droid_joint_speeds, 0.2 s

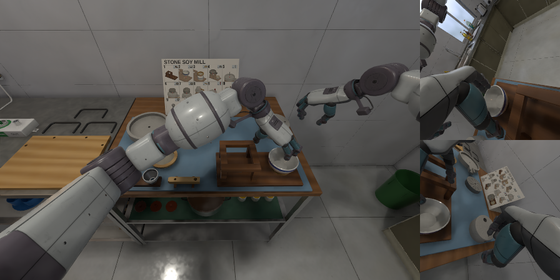R joints 110 71 -94 98 92 -43 -30, 762 -415 186, 20 -16 -97, 64 77 1, 46, tips 22 25 153, 30 91 155, 6 92 155. L joints 80 10 -60 93 79 -77 -64, 631 -233 149, 27 -19 -94, 60 80 1, 106, tips 22 7 153, 30 -117 155, 6 -123 154. Torso joints 472. Base. Head 0 46. Camera 201 0 634, 70 0 -72, 0 -100 0

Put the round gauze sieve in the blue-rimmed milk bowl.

[0.00, 0.00, 0.00, 0.00, 0.00, 0.00, 0.00, 0.61, 0.000, 0.000, 0.000, 0.000, 0.000, 0.000, 0.000, 0.000, 0.000, -0.11, 0.43, 0.17, 0.36, 0.01, -0.01, 0.18, 0.23, 0.001, -0.025, -0.004, -0.001, 0.035, -0.001, 0.000, 0.035, -0.003, 0.000, 0.000, 0.000, 0.00, 0.00, 0.00]
